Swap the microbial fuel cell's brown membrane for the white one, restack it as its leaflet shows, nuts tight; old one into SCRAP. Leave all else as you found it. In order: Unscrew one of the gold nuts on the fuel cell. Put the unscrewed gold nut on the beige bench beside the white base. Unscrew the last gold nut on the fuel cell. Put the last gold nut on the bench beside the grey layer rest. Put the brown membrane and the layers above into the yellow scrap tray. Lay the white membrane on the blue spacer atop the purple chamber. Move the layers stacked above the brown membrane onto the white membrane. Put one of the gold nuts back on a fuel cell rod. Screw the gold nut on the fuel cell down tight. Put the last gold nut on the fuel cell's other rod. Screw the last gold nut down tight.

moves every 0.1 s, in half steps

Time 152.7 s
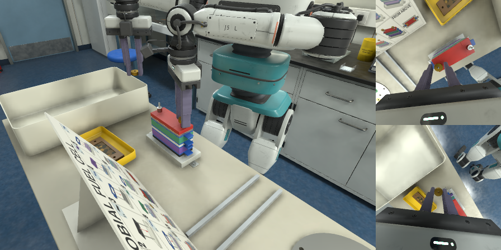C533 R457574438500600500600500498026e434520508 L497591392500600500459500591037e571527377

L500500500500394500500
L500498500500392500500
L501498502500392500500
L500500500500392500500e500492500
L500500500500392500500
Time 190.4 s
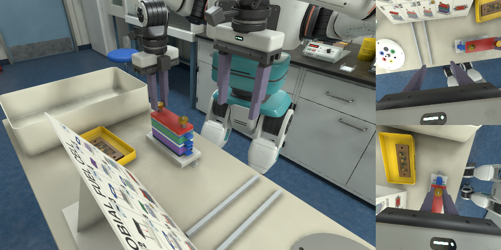C533 R478591414500600500573500568026e446504479 L529567369500600500433500575078e602516368

hold
R500500500500500500534
hold
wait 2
R500500500500498500500
R500498500
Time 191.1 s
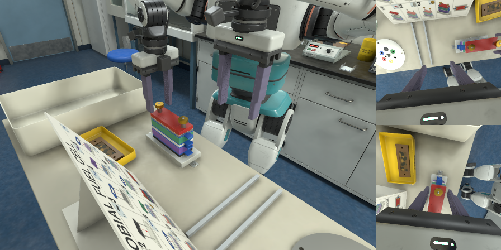C533 R478591414500600500572500569060e446504479 L529567369500600500433500574078e602516368

R500484500500490500500
R499464502500480500500
R495440510500472500500
R487426521500466500507e498474536
R471436549500462500500
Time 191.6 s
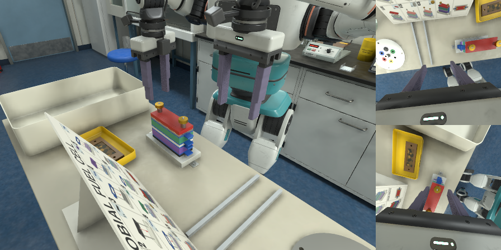C533 R477579416500600500557500582060e446500484 L529567369500600500433500574078e602516368

R456454574500462500513
R446468585500462500500
R447474587502462499512
R452478583502462501500
R456482574502464501500
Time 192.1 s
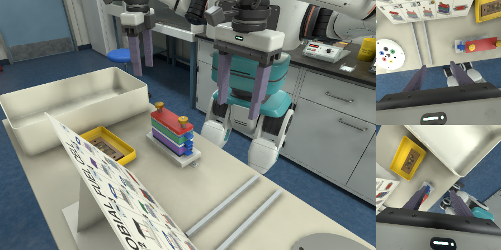C533 R464569438500600499523501597078e439504510 L529567369500600500433500574078e602516368

R467486556502470499500
R477492536502476499500
R489496518502486501500
R497500505502496501503
hold
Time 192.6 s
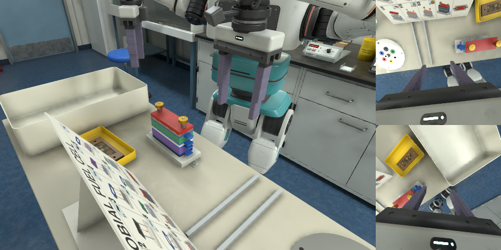C533 R458567447500600500504500600078e437508519 L529567369500600500433500574078e602516368

hold
hold
hold
hold
hold
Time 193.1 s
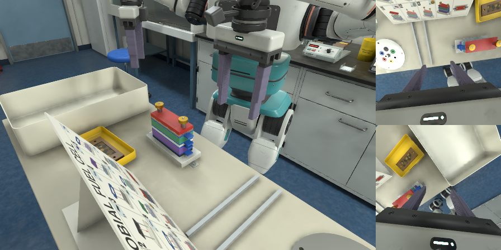C533 R458567447500600501504499600081e437508518 L529567369500600500433500574078e602516368

hold
hold
hold
hold
hold
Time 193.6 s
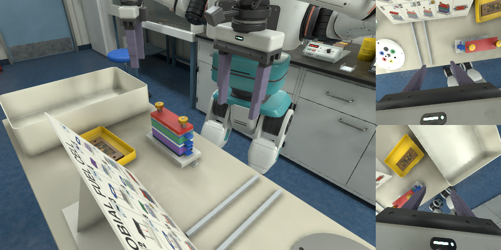C533 R458567447500600501504499600081e437508518 L529567369500600500433500575078e602516368

done
